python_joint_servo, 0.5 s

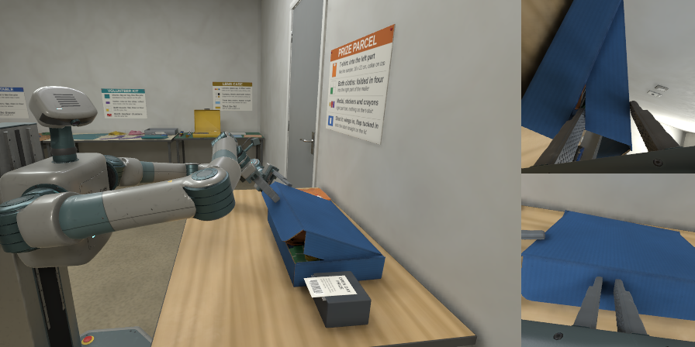R joints 100 10 -81 98 -122 95 83, 705 52 955, 67 2 -74, 2 -100 -1, 21. L joints 69 50 -60 81 -43 46 53, 768 200 918, 38 -90 -20, 48 0 88, 74. Torso joints 500. Base. Camera 530 -907 1302, 12 96 -26, 99 -12 1
right.servo_j([1.741, 0.182, -1.421, 1.715, -2.124, 1.660, 1.452])
right.gripper.move(0.021)
left.servo_j([1.198, 0.873, -1.050, 1.414, -0.752, 0.810, 0.924])
left.gripper.move(0.074)
torso.move(0.500)
base.move(0.000, 0.000, 0.000)

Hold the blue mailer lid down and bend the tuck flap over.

right.servo_j([1.767, 0.175, -1.403, 1.701, -2.097, 1.682, 1.441])
left.servo_j([1.199, 0.874, -1.052, 1.415, -0.749, 0.816, 0.929])
left.gripper.move(0.071)
